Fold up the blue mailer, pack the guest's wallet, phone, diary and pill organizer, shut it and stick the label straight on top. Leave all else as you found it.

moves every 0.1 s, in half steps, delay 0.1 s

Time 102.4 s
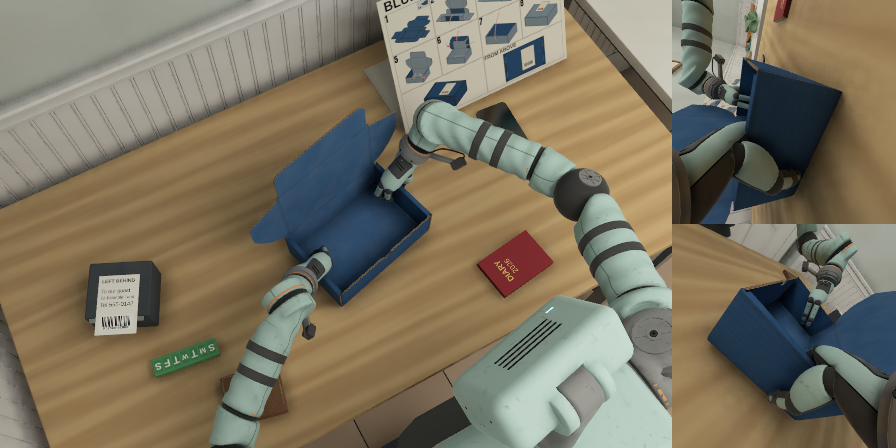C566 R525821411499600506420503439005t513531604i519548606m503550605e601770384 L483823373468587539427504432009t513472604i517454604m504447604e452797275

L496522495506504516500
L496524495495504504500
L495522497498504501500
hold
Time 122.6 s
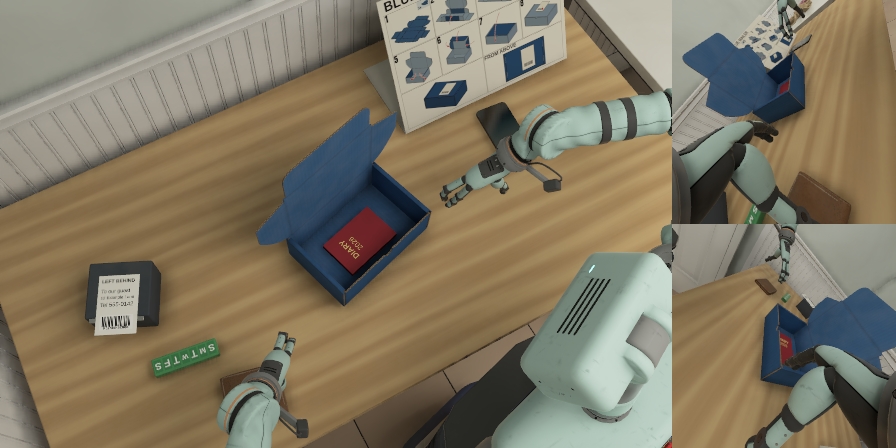C566 R562797399500600500402500479081t512485600i518591603m503595602e657744405 L471805315501600500486500401081t513523596i518398596m503398598e473765220

R522498544 L446514488500452500500
R521498543 L450514487498456501500
R512496527 L469508492500472503500
R505496506
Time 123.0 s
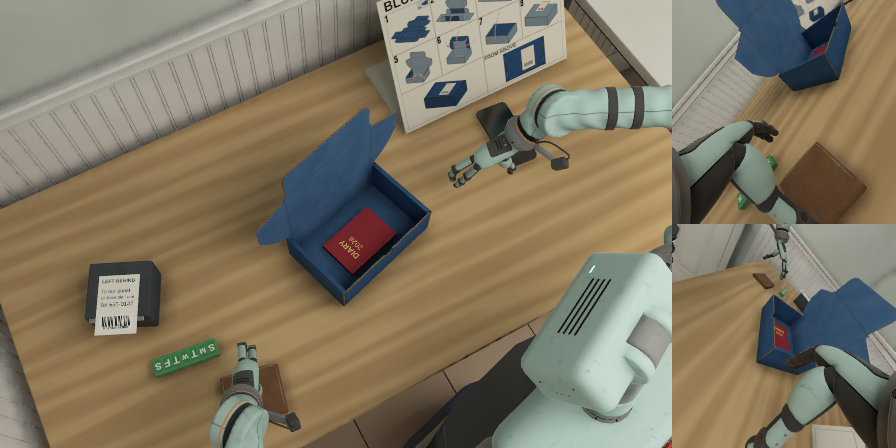C566 R566797408500600500402500479081t512485600i518591603m503595602e660743404 L461808313501600500518500402081t513523596i518398596m503398598e475764217

hold
hold
hold
hold
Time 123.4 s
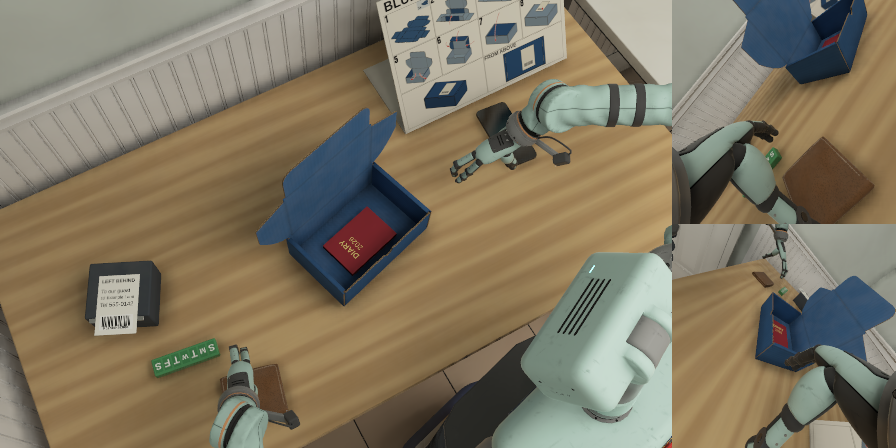C566 R567797410500600500402500480081t512485600i518591603m503595602e661743404 L458809312500600500526500403081t513523596i518398596m503398598e475764217

L502522496500502500500i500501500
R502498499 L503548495
L503556495500502500500e511550501
L503554495
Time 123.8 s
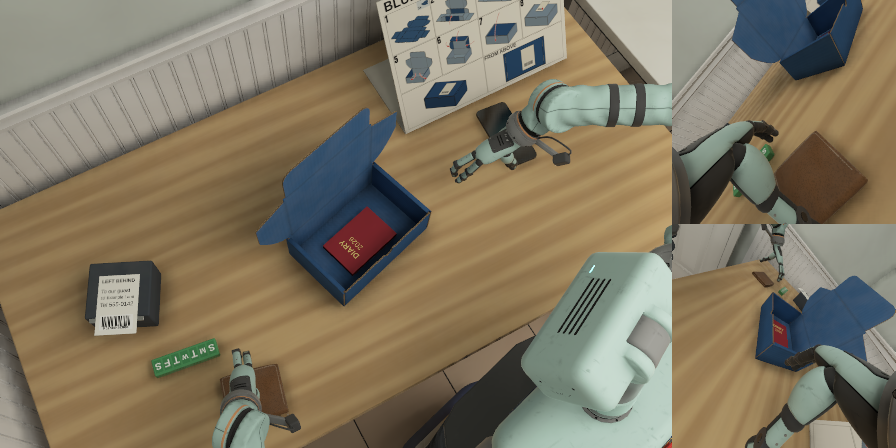C566 R567797410500600500402500480081t512485600i518592603m503595602e661743404 L458816312500600500525500403081t513523596i518399596m503398598e476767216

Ri500503498 L502544496
Ri500503498 L503530497
Ri500503498 L503514497
L502502499
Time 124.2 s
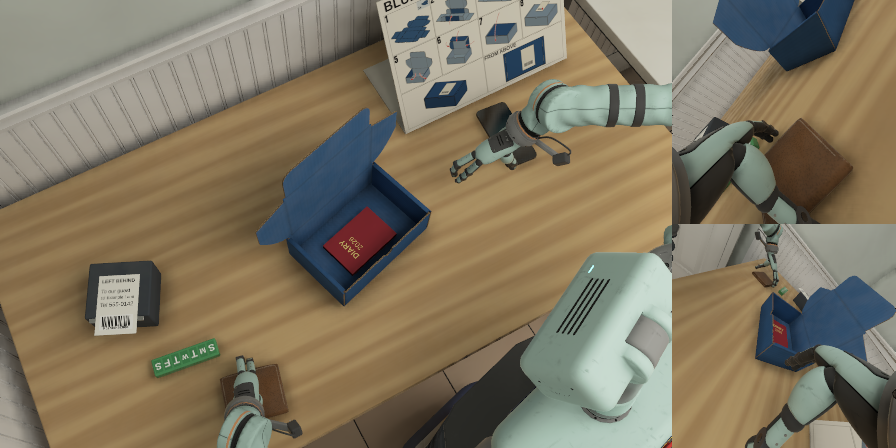C566 R567797410500600500402500480081t512485600i518592603m503595602e661743404 L459825311500600500525500403081t513523596i518399596m503398598e478775216

hold
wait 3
Lt500496503i500501502m500505503
Lt500495503
Li500502502m500504503
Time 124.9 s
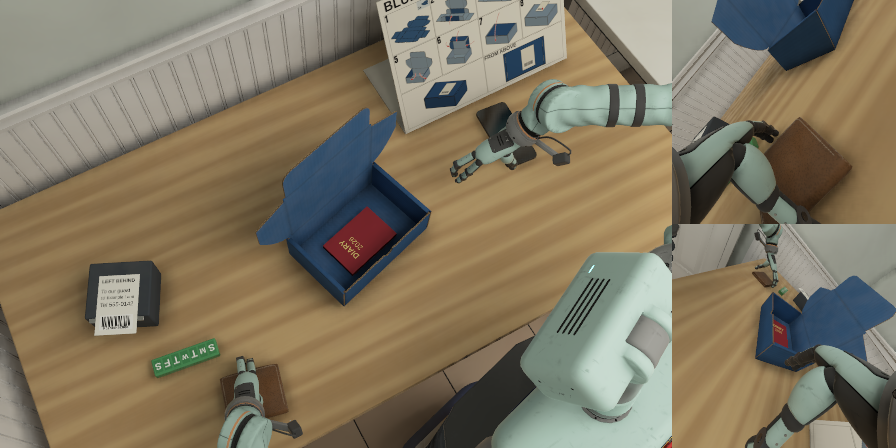C566 R567797410500600500402500480081t512485600i517592603m503595602e661743404 L458826311500600500525500403081t513521597i518399597m503400599e478776217

Lt500497502i500505504m500504503
Li500506504m500504503
Lt500499501i500507504m500505503
Lt500498501i500509504m500505503
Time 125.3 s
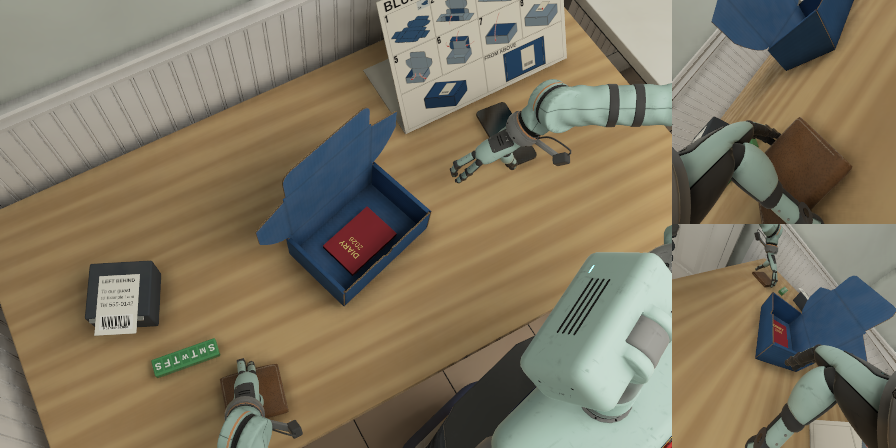C566 R567797410500600500402500480081t512485600i517592603m503595602e661743404 L458826311500600500525500403081t513517600i518404601m503405603e478776217

Lt500498501i500503501m500505502
Lt500497501m500505501
Lt500497502m500505501
Ri500503498 Lt500495503m500505501
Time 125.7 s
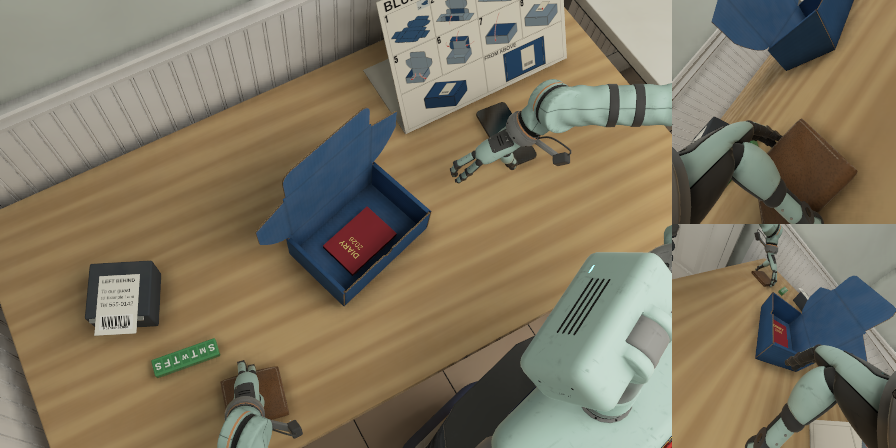C566 R567797410500600500402500480081t512485600i517592603m503595602e661743404 L458826311500600500525500403081t513515601i518409603m504411605e478776217

Lt500496501i500502501m500502501
Lt500485503i499509503m500506501
Lt501475504i499516504m500510501
Lt500473503i499517503m500512500
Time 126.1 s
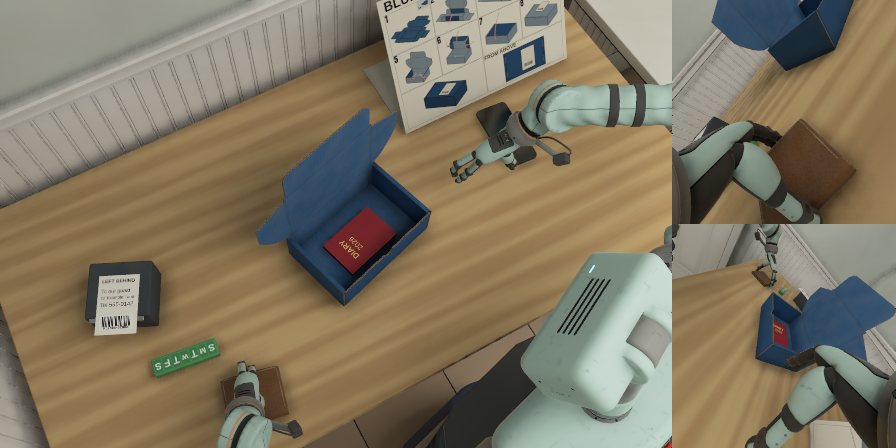C566 R567797410500600500402500480081t512485600i517592603m503595602e661743404 L458825311500600500525500403081t513511602i518411604m503412606e478776217

Lt500474503i500517503m500513500
L502492499
L502484499
L502468499
L502448499
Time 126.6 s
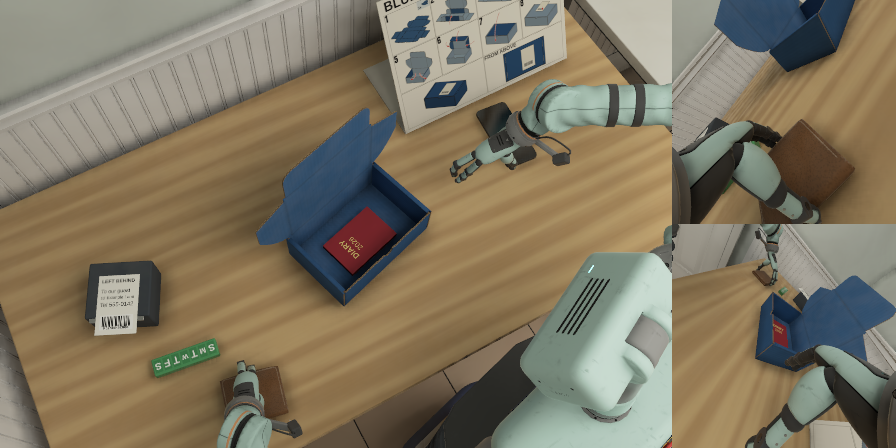C566 R567797410500600500402500480081t512485600i517592603m503595602e661743404 L458823311500600500525500403081t513510603i518413604m503413605e478775216

L502436499
L502434499
L502450499
L502476499
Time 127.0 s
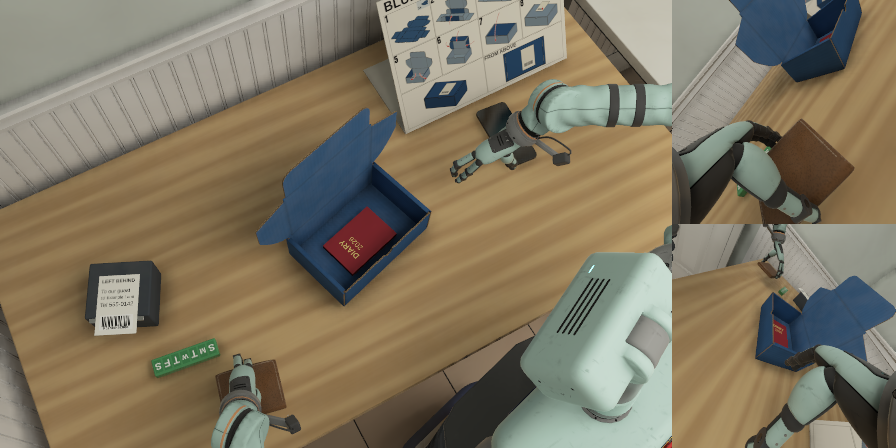C566 R567797410500600500402500480081t512485600i517592603m503595602e661743404 L458811311500600500525500403081t513509603i518412604m503413605e476765216

hold
hold
Lt499478502m500514501
L513482515500498500500
L530460545500492500500
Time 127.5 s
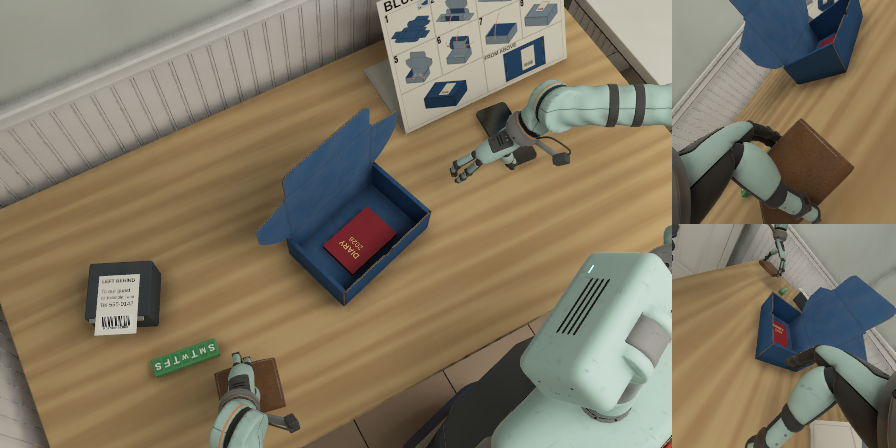C566 R567797410500600500402500480081t512485600i517592603m503595602e661743404 L458809311500600500525500403081t513509603i518412604m503412605e475763216

L543444566500488500500e466510565
L547438571500488500500e465514579
L547438571500488500500e466504587
L547438571503488500500e469496597
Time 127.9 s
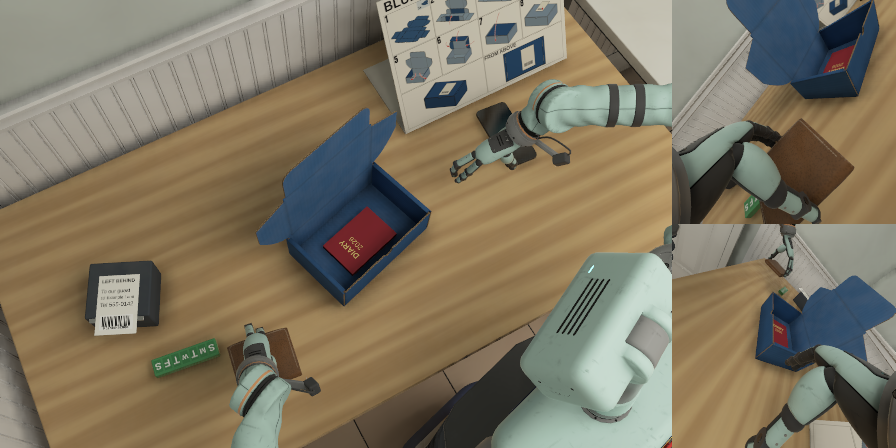C566 R567797410500600500402500480081t512485600i517592603m503595602e661743404 L467799324500600499532499405081t513509603i518412604m503412605e469765228

L548438569503488500500
L548440569502488499500
L548442572500488500500
L549446574501488502500
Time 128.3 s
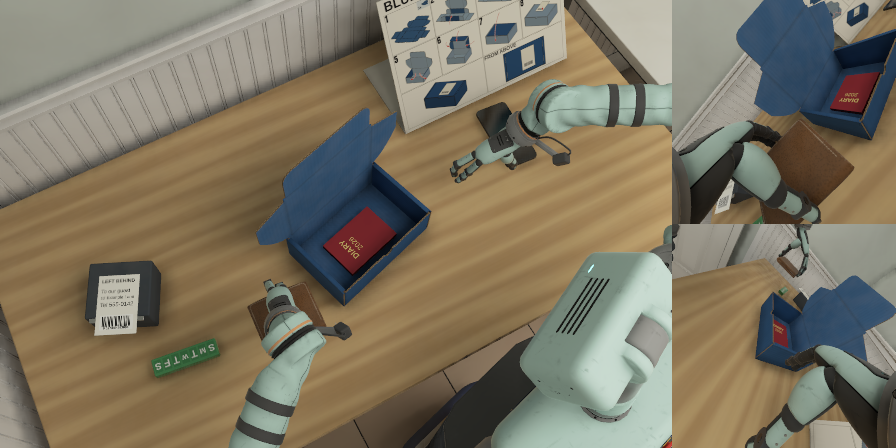C566 R567797410500600500402500480081t512485600i517592603m503595602e661743404 L477786340500600500541500409081t513509603i518412604m503412605e463762250

L552460577503488500500t498479502
L554478580502488499500
L556490581502488499500e525494610
L555494584503488500500e534498608
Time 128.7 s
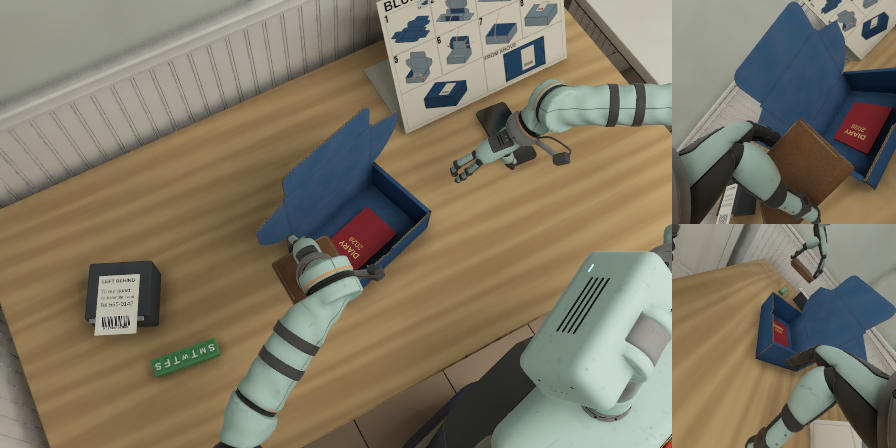C566 R567797410500600500402500480081t512485600i517592603m503595602e661743404 L487779355500600499549499413081t513509603i518412604m503412605e464756275

L555496584503488500500e541494604
L556498581503488500500e547492596
L553508578503486500500e552498587
L547524571502486499500e555510574
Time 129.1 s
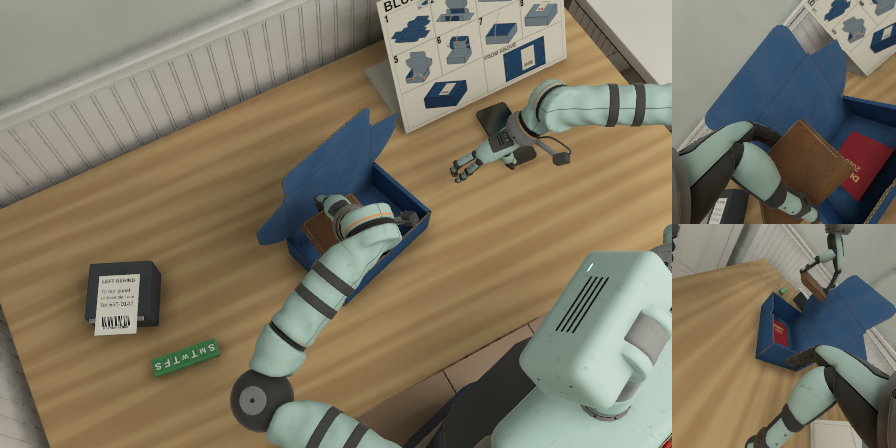C566 R567797410500600500402500480081t512485600i517593603m503595602e661743404 L501778377500600499558499419081t512509603i518412604m503412605e473753298

L533550548502486499500
L514580520503486500500
L503598500503490500500
L499602496502492499500
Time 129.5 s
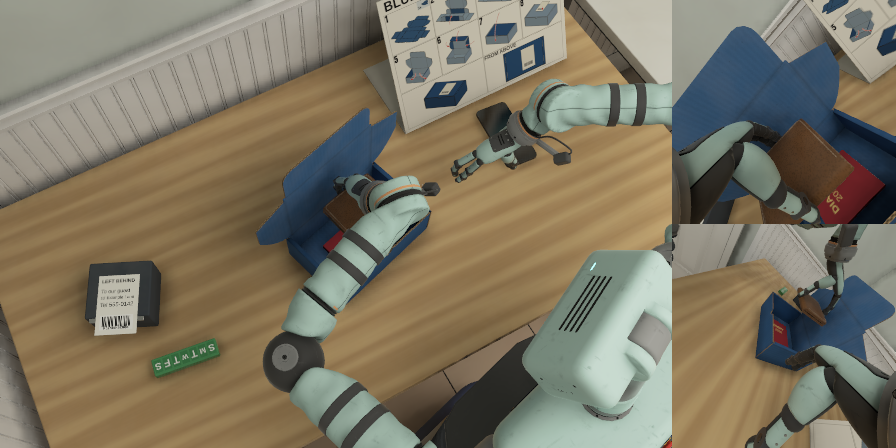C566 R568797410500600500402500480081t512485600i517593603m503595602e661743404 L508790388499600499567500426081t512509603i518412604m503412605e482758310

Ri500501499 L499600496502494499500
Ri500501499 L502600496
L499582496
Ri500503498 L499552496
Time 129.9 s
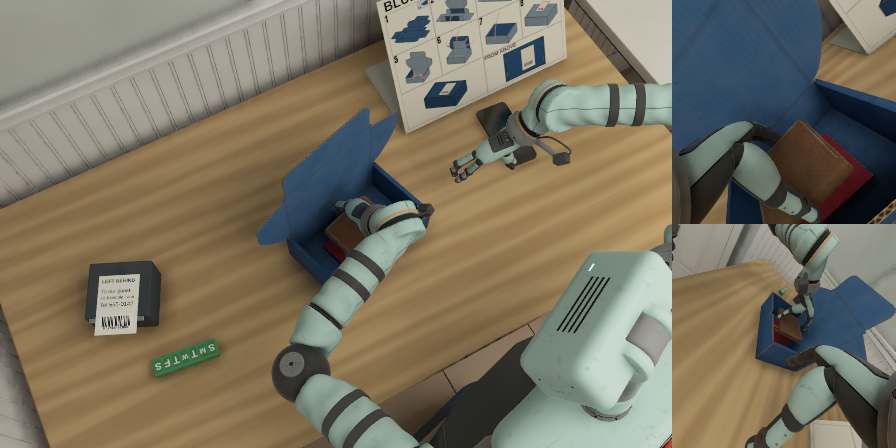C566 R567797410500600500402500480081t512485600i517592603m503595602e661743403 L508813388500600499570500428081t512509603i518412604m503412605e484771308

L499526496t499480502i500517503m501515501
L499508496
hold
hold
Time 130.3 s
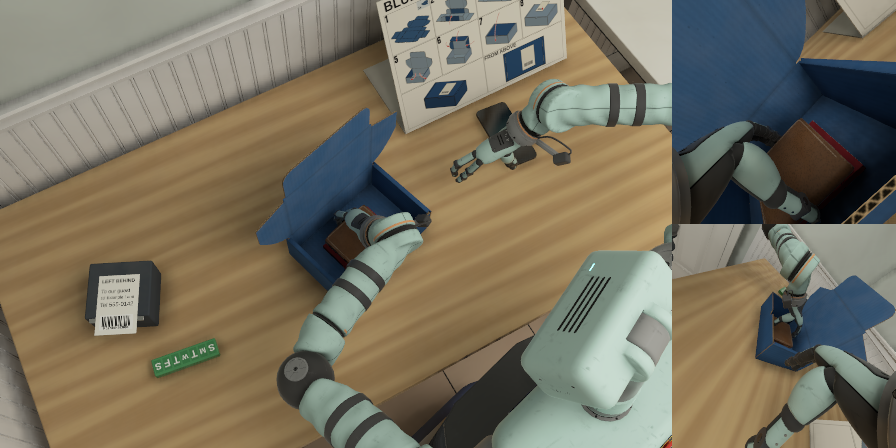C566 R567797410500600500402500480081t512485600i517591603m503595602e661743404 L508821388500600500570500428081t512509603i518412604m504412605e485776307

L500498497t499490502i499509502m500508501
Lt501500500i499500500m499500500
Lt500501500i500499499m500499500
Lt500501500i500498499m500498500
Li500499499m500498500
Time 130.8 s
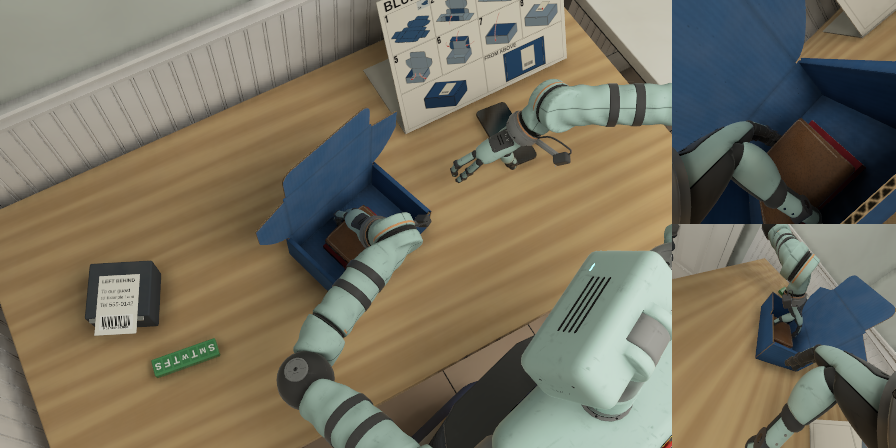C566 R567797410500600500402500480081t512485600i517591603m503595602e661743404 L508821388500600500570500428081t513512602i518410603m504410605e485776307

Lt500500499i500498499m500498499
Lt500507497i500490494m500492495
Lt499509495i500487492
Lt500507496i500491494m500495497
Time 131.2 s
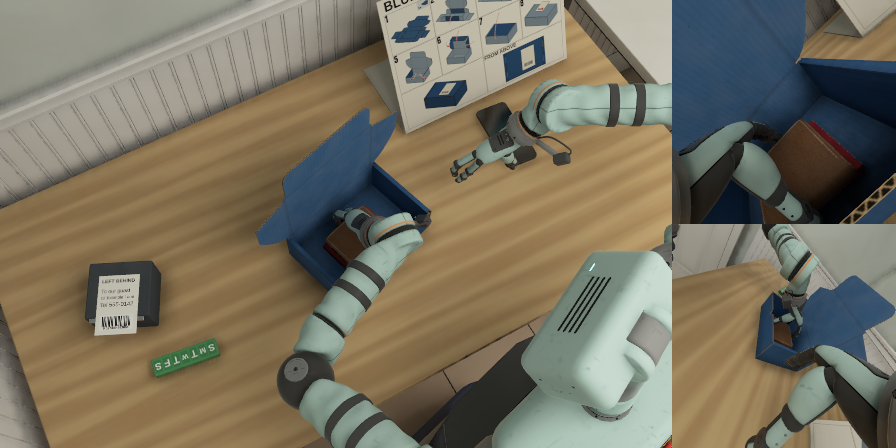C566 R567797410500600500402500480081t512485600i517592603m503595602e661743404 L508821388500600500570500428081t512516601i518404599m504405603e485776307

Lt500501498i500498499
Lt501499500i500503502
Li500504504
Lt500499501i500504503
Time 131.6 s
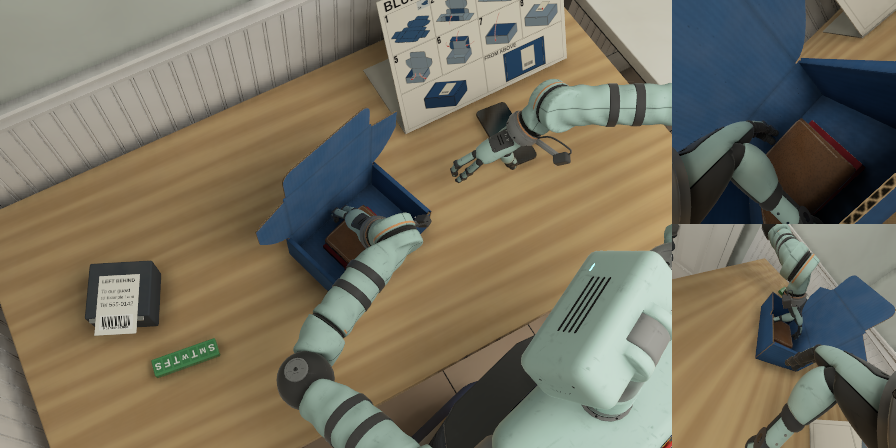C566 R567797410500600500402500480081t512485600i517592603m503595602e661743404 L508821388500600500570500428081t513520598i518399597m504402601e485776307

hold
hold
hold
L500476497
L500438497
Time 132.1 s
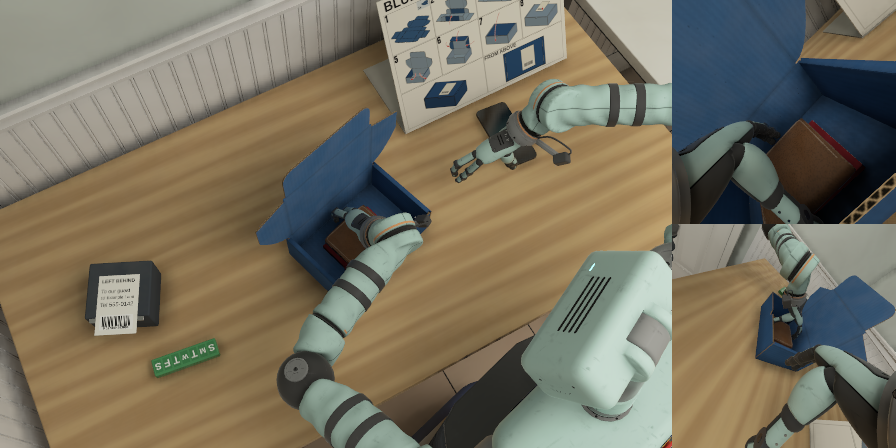C566 R567797410500600500402500480081t512485600i517592603m503595602e661743404 L508821388500600500570500428081t512519599i518403599m504402601e485776307

L500412497
L500404497
L500426497
L500466497
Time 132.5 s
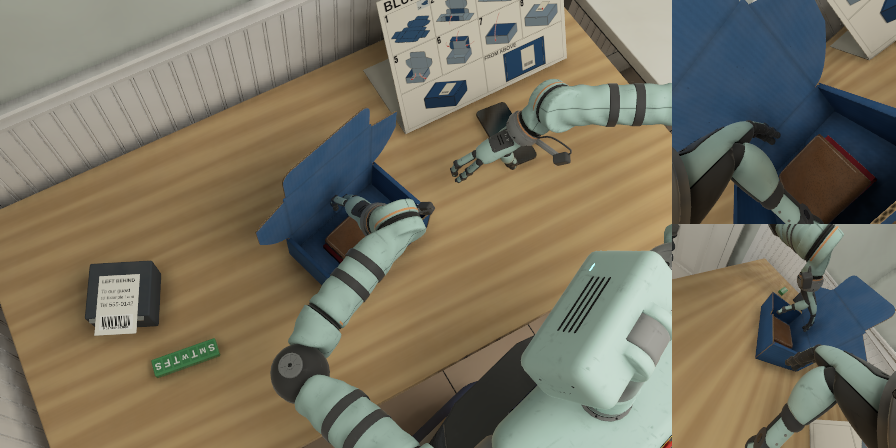C566 R567797410500600500402500480081t512485600i517592603m503595602e661743403 L508804388500600500570500428081t512519599i518403599m504402601e483768308

L500490497
hold
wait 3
L499496496
hold
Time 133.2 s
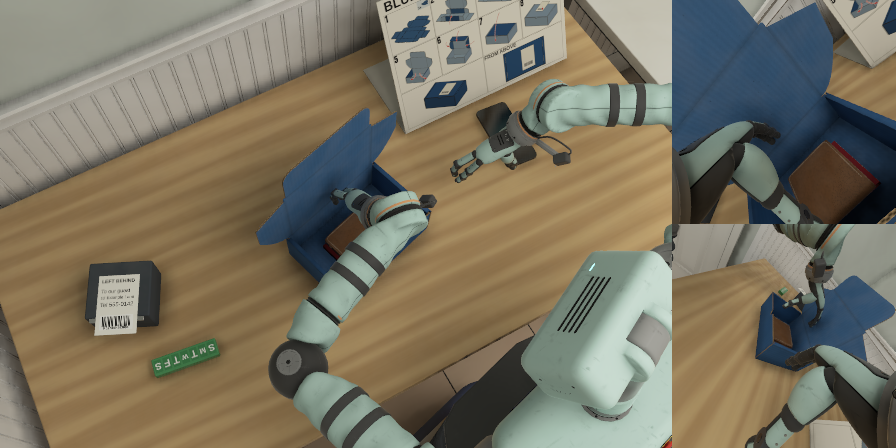C566 R567797410500600500402500480081t512485600i517593603m503595602e661743404 L508800388500600500570500428081t512519599i518403599m504402601e483765309

hold
hold
R514504522500496500500t500501501i501501499m500498501 L475492455500510500500
R526512549500494500500 L452486415500520500500
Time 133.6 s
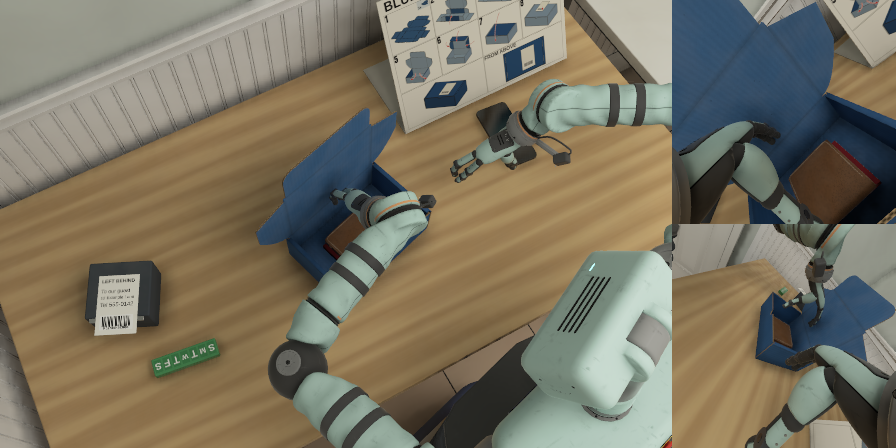C566 R568797411500600500402500479081t512485600i517593603m503595602e661743404 L507800387500600500569500427081t512519599i518403599m504402601e483765309

R527514553502492499500 L444486400500524500500
R530514554502492499500i500502498 L443488399499526498500
R531514555500492500500i500502498 L443492399499526498500
R532514557500492500500 L444494400499524498500
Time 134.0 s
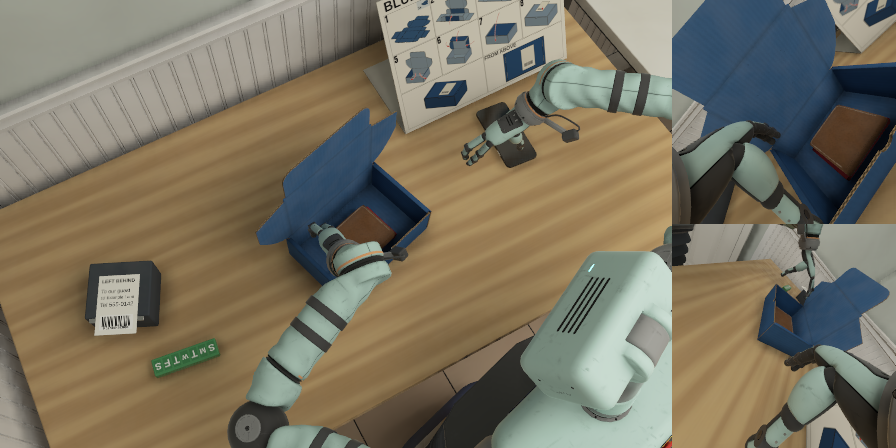C566 R574801424500600500404500473081t512486601i518590604m503593603e662745403 L495798366500600501554501416081t512519599i518403599m504402601e469766286

R532514557502492499500 L446496402497524500500
R531514555502492499500 L444496400497524500500
R531516555502492499500 L443496399500524500500
R529514556502492499500 L443498399499524498500
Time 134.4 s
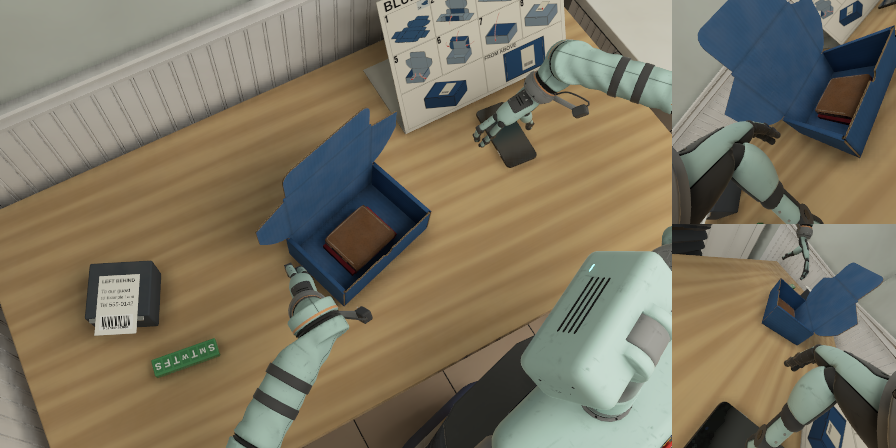C566 R581805437500600499406499467081t512486601i518590604m503593603e660749404 L482797344500600500538500407081t512519599i518403599m504402601e463764257

R529514556502492499500 L444498400497524500500
R528514552502494499500 L448496408500524500500
R517508530502496499500 L468496443500514500500
R506500508 L490496479
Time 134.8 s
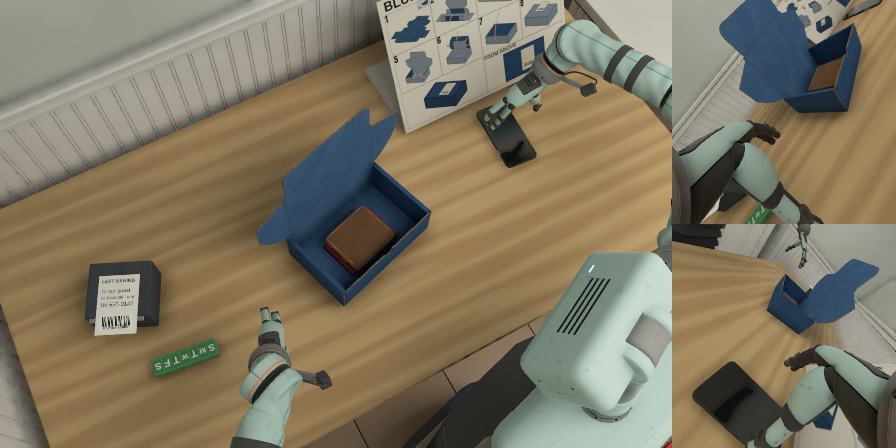C566 R588809449500600499408499462081t512486601i518590604m503593603e656754406 L471797324500600501521501402081t512519599i518403599m504402601e467753229

hold
hold
hold
hold
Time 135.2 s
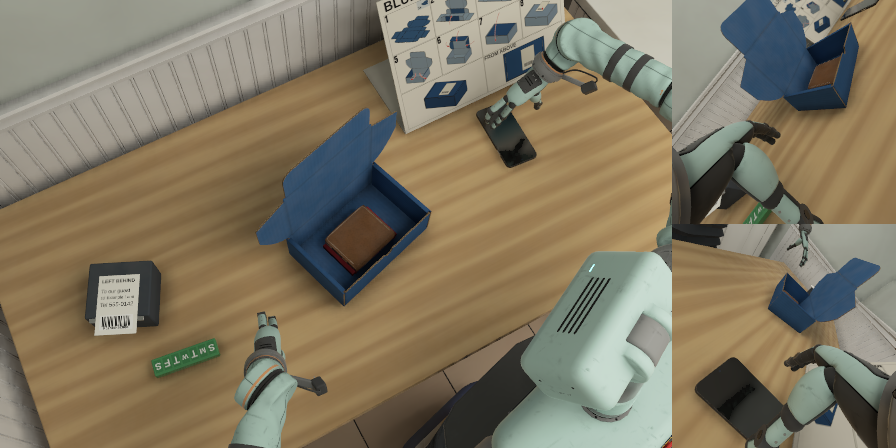C566 R588809450500600500408500461081t512486601i518590604m503593603e655755407 L470797324500600500521500402081t512519599i518403599m504402601e468750227

R500494497
Ri500503498
R499496498e494494502
hold
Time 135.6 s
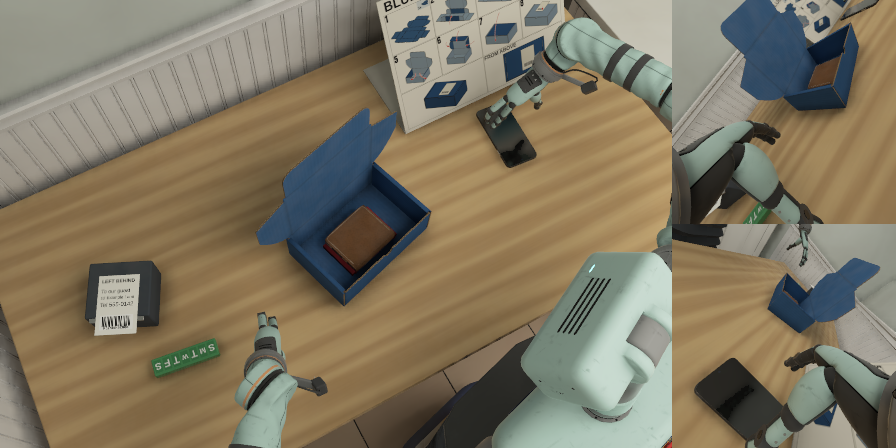C566 R588809449500600500408500461081t512486601i518590604m503593603e655755407 L470797324500600500521500402081t512519599i518403599m504402601e468750227

R500496497
hold
R500512497
R500538497
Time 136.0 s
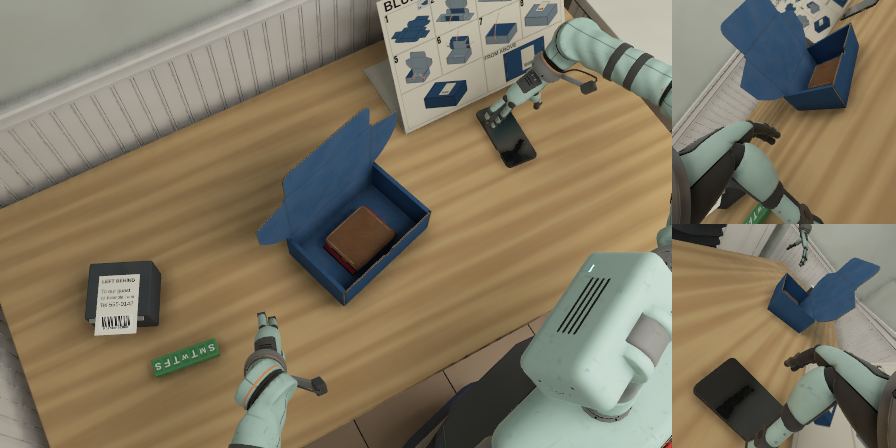C566 R587809449500600500408500461081t512486601i518590604m503593603e655753407 L470797324500600500521500402081t512519599i518403599m504402601e468750227

R503556497
R503562497
R502554499
R500540497
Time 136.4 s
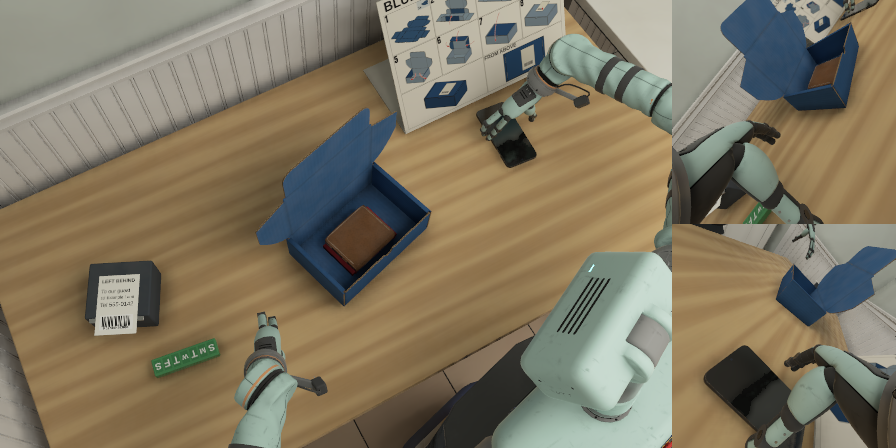C566 R588822449500600499408500461081t512486601i518590604m503593603e653760407 L470797324500600500521500402081t512519599i518403599m504402601e468751227

R500522497
hold
hold
R502498499
hold
